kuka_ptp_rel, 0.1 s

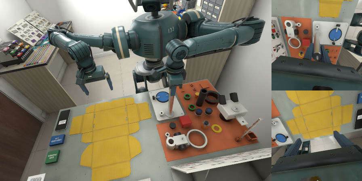R joints 1 109 15 123 -65 92 -144, 320 -358 246, 0 0 -100, 0 -100 0, 110. L joints 105 13 -90 97 -75 92 -16, 394 -19 214, 0 0 -100, -98 17 0, 24. Torso joints 403. Base. Camera 775 -187 667, -69 0 -73, 15 98 -14

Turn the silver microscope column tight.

L: PTP_REL {A1 -0.82, A2 -0.08, A3 0.91, A4 -0.06, A5 -0.67, A6 0.87, A7 -11.88}
L: GRIP(15.3)
